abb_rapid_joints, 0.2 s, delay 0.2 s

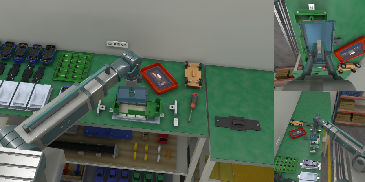R joints 39 97 54 54 1 -91 48, 512 -365 130, 10 -5 -99, 99 7 9, 10. Torso joints 599. Base. Camera -562 -425 1337, 67 2 -74, 9 -99 5
MoveAbsJ [38.8,96.7,54.5,54.5,1.3,-90.8,47.5], vmax, fine, tool0;
g_MoveTo 10.3;
Set_torso [599.3];
Set_base [0.0,0.0,0.0];

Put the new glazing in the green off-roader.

MoveAbsJ [40.9,92.6,49.2,49.2,1.4,-86.4,48.7], vmax, fine, tool0;
g_MoveTo 7.6;
